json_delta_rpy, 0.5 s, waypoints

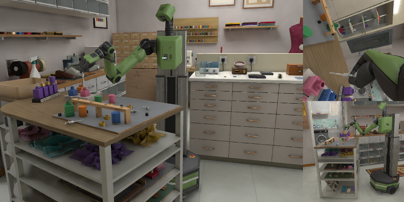R 561 -468 1071, 7 -65 -76, 97 -14 21, 0, tips 15 36 124, 17 58 125, 6 45 63, -11 41 59. Base. Camera 2026 278 1260, -95 -20 -24, -21 98 -2

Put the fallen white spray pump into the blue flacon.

{"arm": {"position": {"x": -21.7, "y": -73.8, "z": -10.0}, "rotation": {"roll": -8.8, "pitch": 8.2, "yaw": -3.4}, "thumb": {"thumb_x": 1.0, "thumb_y": 9.7, "thumb_z": -3.0}, "index": {"index_x": 1.2, "index_y": -9.6, "index_z": -3.1}, "middle": {"middle_x": 0.0, "middle_y": 0.0, "middle_z": -0.1}, "ring": {"ring_x": 0.0, "ring_y": 0.0, "ring_z": 0.1}}}
